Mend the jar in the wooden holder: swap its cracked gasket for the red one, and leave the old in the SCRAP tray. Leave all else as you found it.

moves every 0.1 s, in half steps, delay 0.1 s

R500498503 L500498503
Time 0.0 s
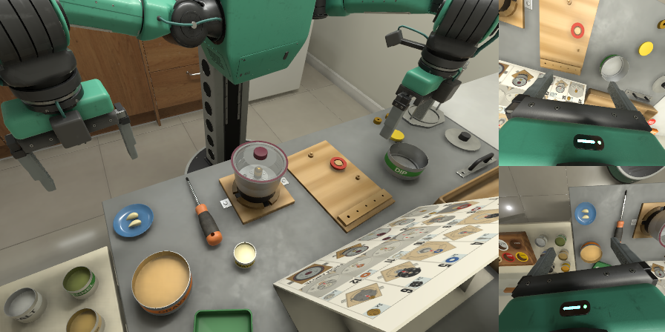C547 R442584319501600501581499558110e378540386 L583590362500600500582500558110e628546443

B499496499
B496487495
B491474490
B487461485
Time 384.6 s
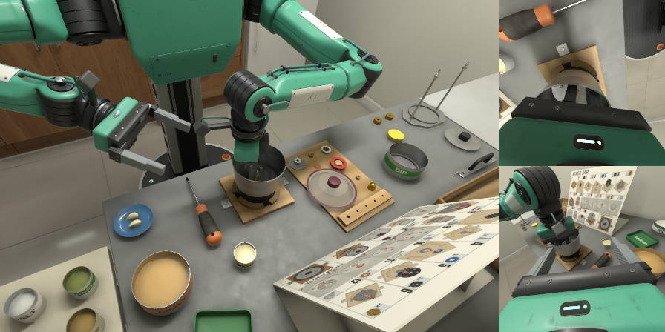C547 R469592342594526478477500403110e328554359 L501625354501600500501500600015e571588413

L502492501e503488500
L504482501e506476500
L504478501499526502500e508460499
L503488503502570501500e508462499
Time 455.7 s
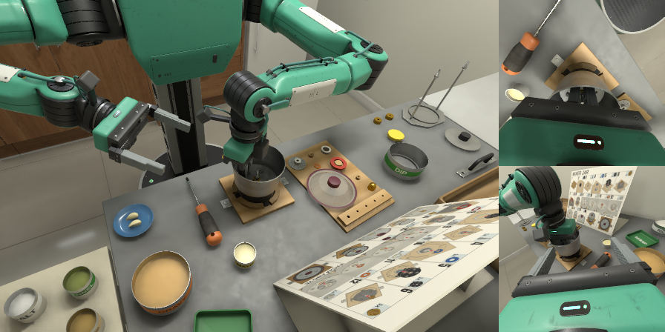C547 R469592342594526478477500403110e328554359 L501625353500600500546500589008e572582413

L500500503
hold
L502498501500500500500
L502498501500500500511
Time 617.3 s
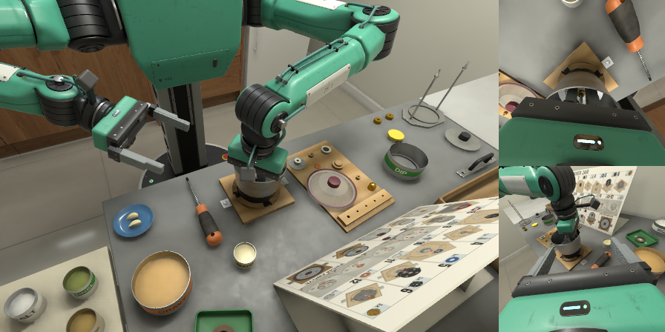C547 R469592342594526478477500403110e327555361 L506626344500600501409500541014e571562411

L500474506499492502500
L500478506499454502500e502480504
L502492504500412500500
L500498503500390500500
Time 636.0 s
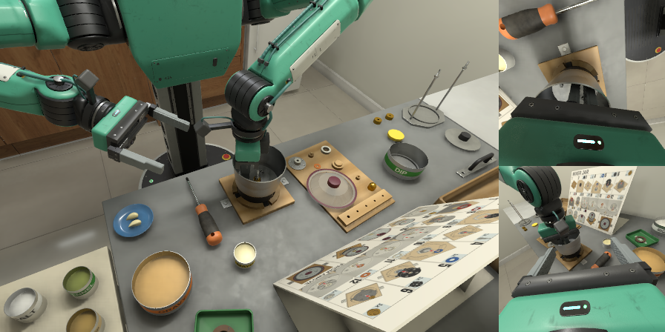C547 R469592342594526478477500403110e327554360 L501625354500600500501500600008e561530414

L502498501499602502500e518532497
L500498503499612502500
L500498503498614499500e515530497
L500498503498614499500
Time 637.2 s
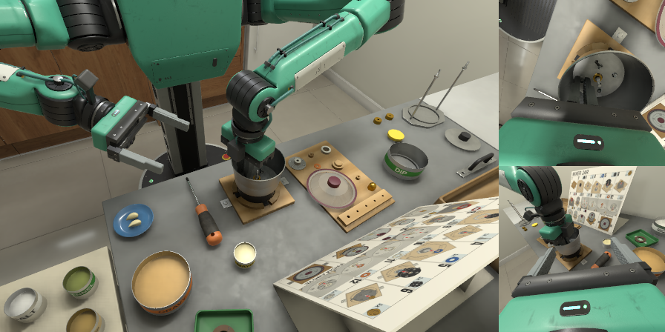C547 R468592342594526478477500403110e327554361 L501625354498600501568502426008e570547414

L504500501497616497500
L504500501497616497500e504518498
L503500500496616499500
L503498503498614499500e504516498
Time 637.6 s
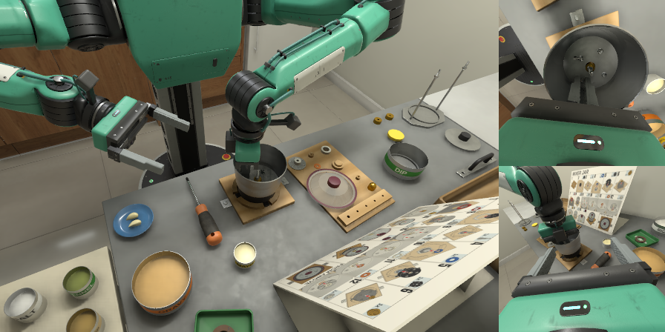C547 R469592342594526478477500403110e327555361 L501625354500600501489501401008e571551413

L503498503500588500500
L502498501500546500500
hold
hold
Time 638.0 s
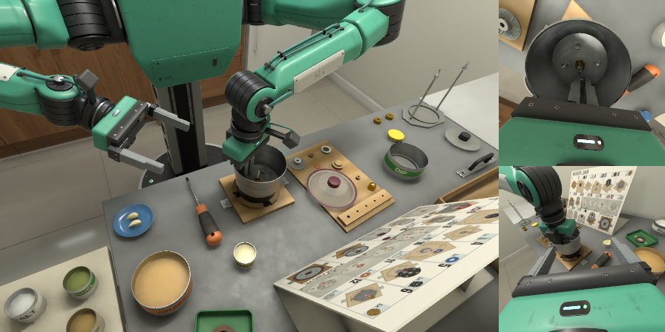C547 R469592342594526478477500403110e327554360 L501625354500600501442501419008e571554413

hold
L503498503498498499510
L503498503498498499507
hold
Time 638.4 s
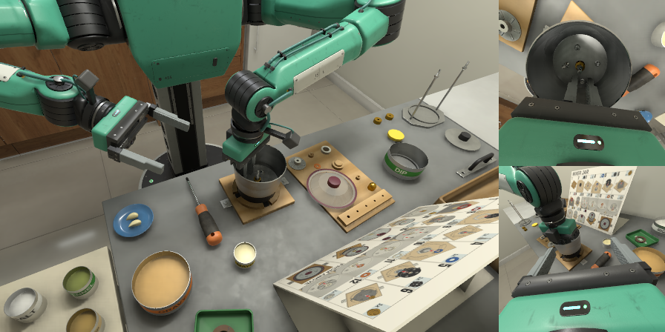C547 R469592342594526478477500403110e327554360 L501625354501600500442501419018e571554413

hold
L500492503
L503482503
L504478501499476502500e499484504
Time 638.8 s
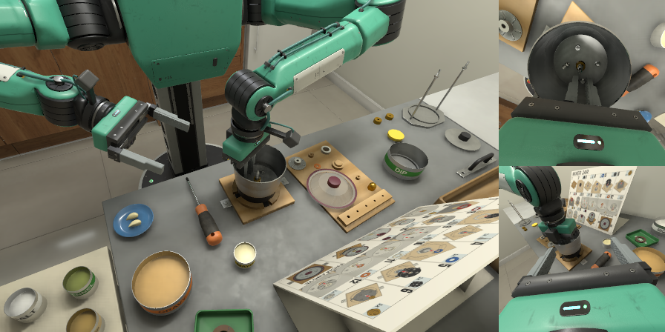C547 R469592342594526478477500403110e327554360 L501625354501600500442501418015e572554413

L503486500499430502500e496482502
L502496501500398500500e494482500
L500500503500388500500
L500498503500386500500e494484500
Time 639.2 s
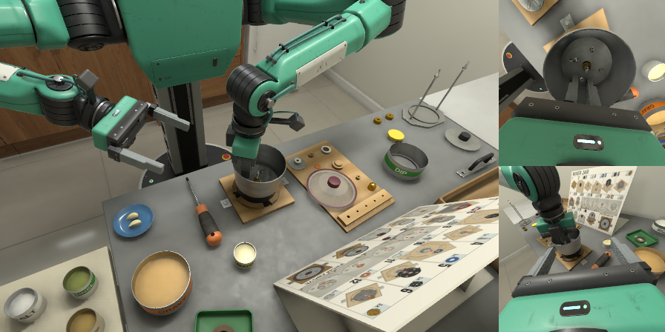C547 R469592342594526478477500403110e327554361 L502622353500600500492500400015e571550414

L500498503500386500500
L500498503500386500500e492478501
L500498503499386502500
L500498503500384500500e492480501
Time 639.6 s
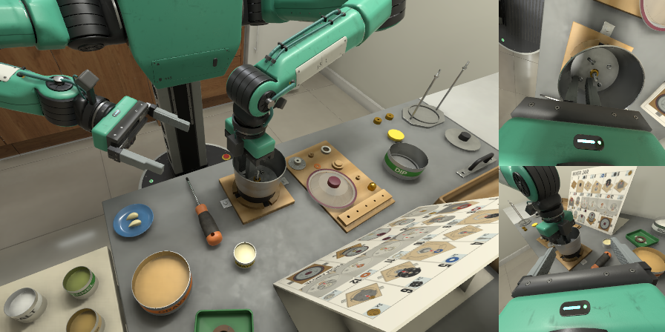C547 R469592342594526478477500403110e327555361 L502622353500600500569500427015e570546414

L500498503500386500500
L500498503500386500500e487476500
L500498503499386502500
L500496503499386502500e487476500
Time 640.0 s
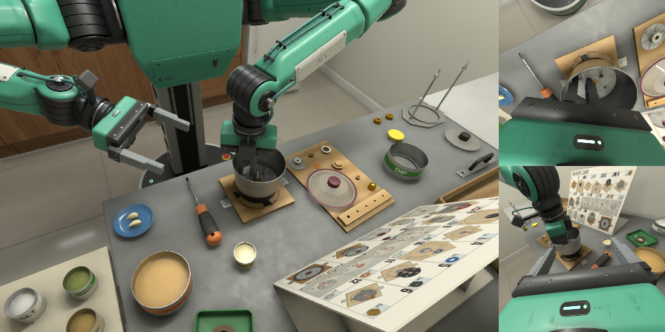C547 R469592342594526478477500403110e327555361 L502622353500600500600500492015e568541415

L500498503500386500500e484472500
L502498501500386500500
L500498503500386500500e482472500
L500498503500386500500
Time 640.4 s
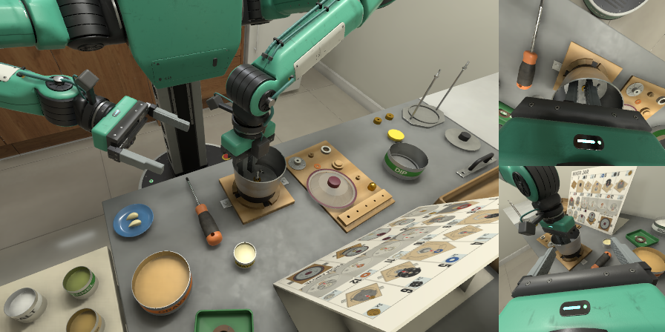C547 R469592342594526478477500403110e327555361 L502622353500600500573500568015e565535415

L500498503500386500500e476468501
L500504503499410502500
L497514503499454502500
L497518503
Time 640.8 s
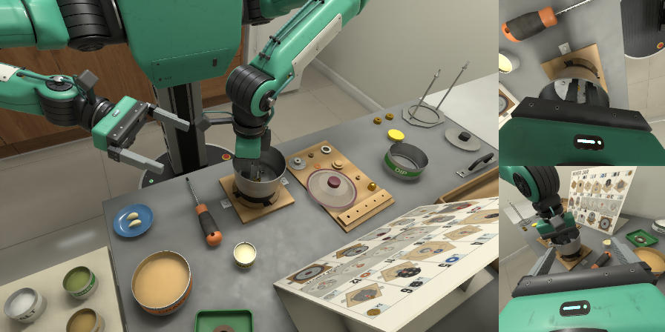C547 R468592342594526478477500403110e327555361 L502623353500600500500500600015e561528416

hold
L500502503
L499498504500500500485
hold
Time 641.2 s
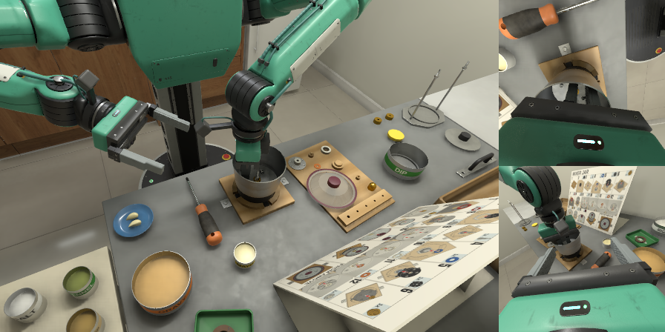C547 R469592342594526478477500403110e327554361 L501625354500600500499500600015e560530415

hold
hold
L502498501500508500500
L502498501498548499500e508514496
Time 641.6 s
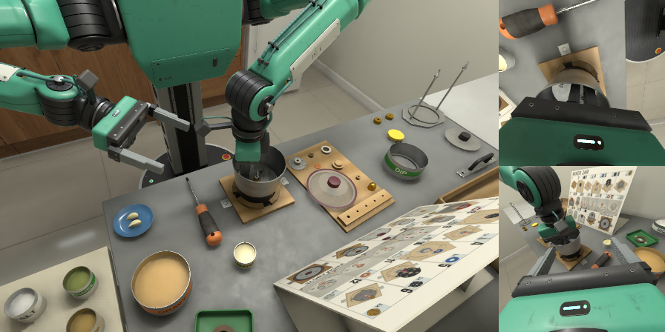C547 R469592342594526478477500403110e327555361 L501625354500600500499500600008e560530415

L502498501498590499500
L500498503500610500500e518532497
L500498503500614500500
L500498503500614500500e517534496
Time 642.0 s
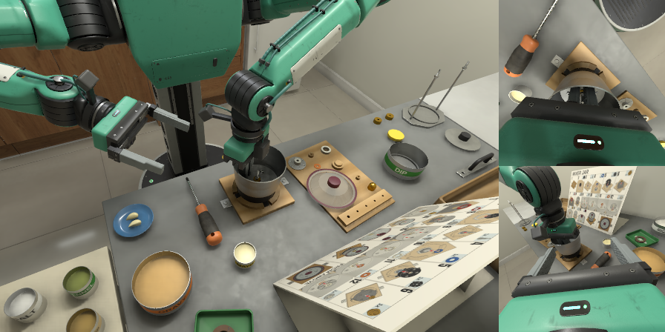C547 R469592342594526478477500403110e327555360 L501625354500600500559500581008e563534414

L500498503500614500500
L500498503500614500500e514532496
L503500503498616499500e510526498
L502500501498616499500
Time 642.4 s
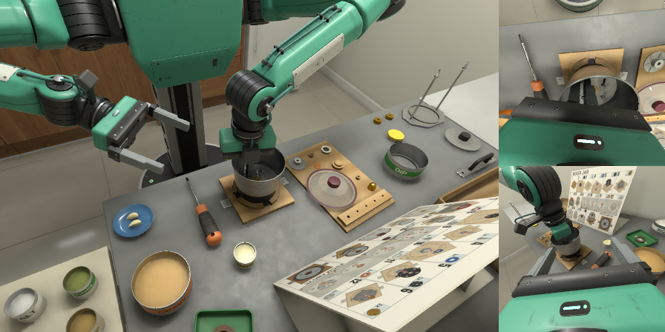C547 R469592342594526478477500403110e327554361 L501625354499600500599501511008e567541414

L502498501498614499500e508524496
L502498501497614500500
L502498501497616500500e507520498
L504500501497616497500
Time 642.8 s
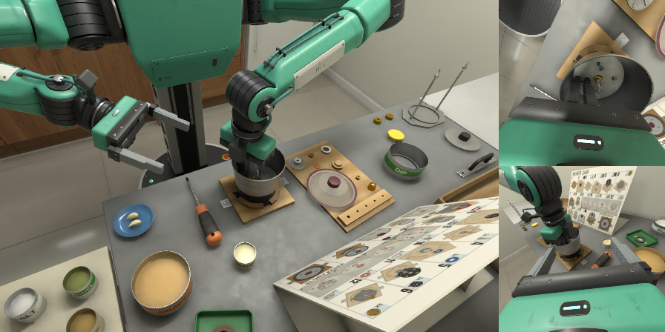C547 R469592342594526478477500403110e327554360 L501625354498600501575502434008e569546414

L504500501497616497500e503516497
L503500503498616499500
L503500500496616499500e504518498
L502498501497614500500
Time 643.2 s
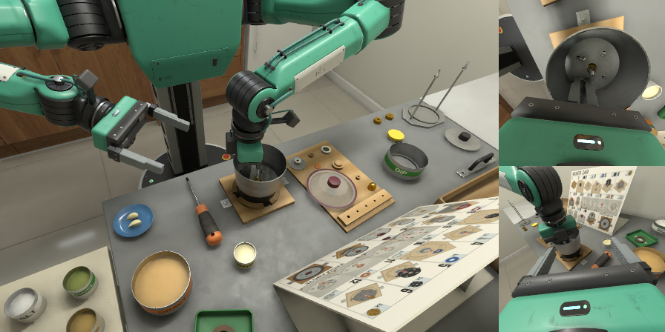C547 R469592342594526478477500403110e327554360 L501625354500600501500501400008e571550413

L502498501498606499500e503518497
L502498501498568499500
L502498501500526500500
hold
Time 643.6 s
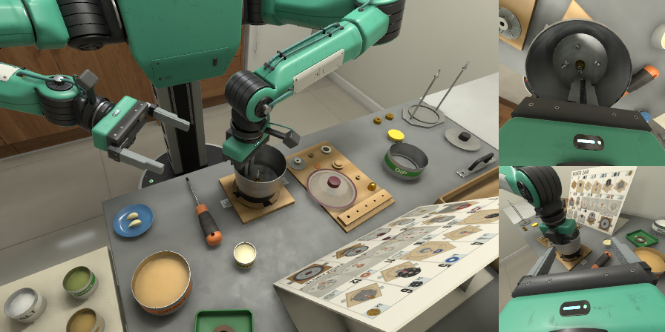C547 R469592342594526478477500403110e327554360 L501625354500600500442500418008e571553413

hold
L503498503500500500510
L503498503500500500507
hold
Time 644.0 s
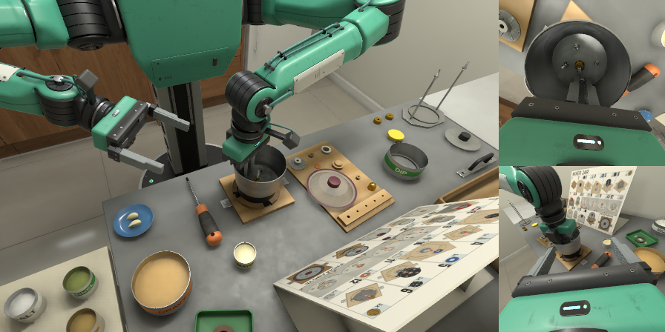C547 R469592342594526478477500403110e327554360 L501625354500600501441501419018e571554413

hold
L499496504
L500486503
L504478501500492500500
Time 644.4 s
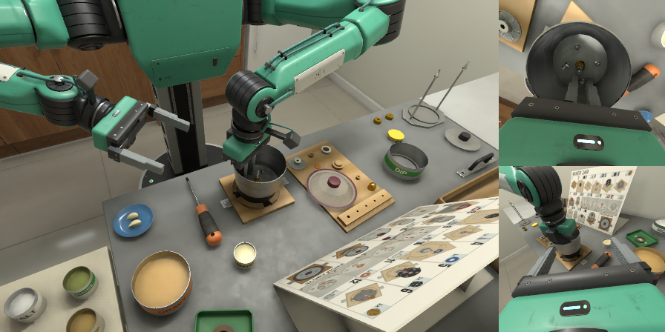C547 R469592342594526478477500403110e327554360 L501625354500600501442501419015e571553413

L504482501500452500500e497482503
L503492503500410500500e495476503
L500498503498390499500
L500498503498386499500
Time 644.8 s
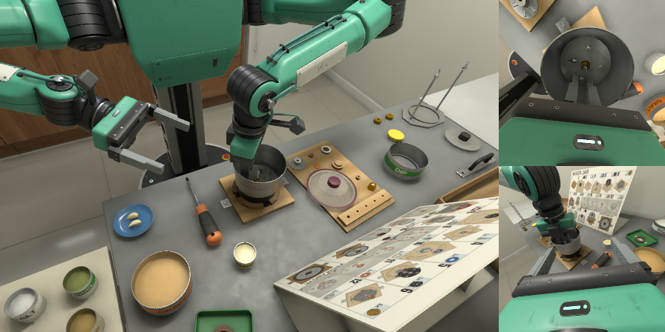C547 R469592342594526478477500403110e327555361 L502622353500600501472501404015e571550414

L500498503500386500500e494484500
L500498503499386502500
L499498502499386502500e492478501
L500500503500386500500
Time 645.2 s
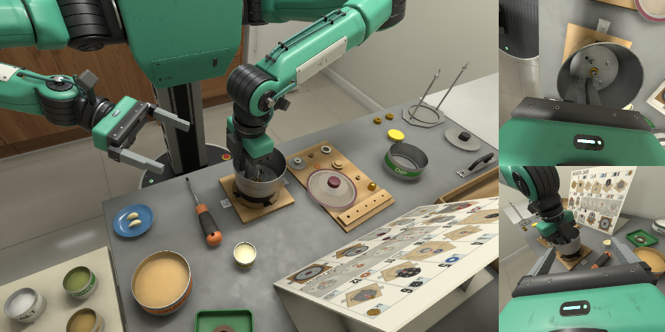C547 R469592342594526478477500403110e327555361 L502622353500600500552500415015e570546414

L502498501500386500500e488478498
L500498503500386500500
L500496503500384500500e486472501
L500498503500386500500
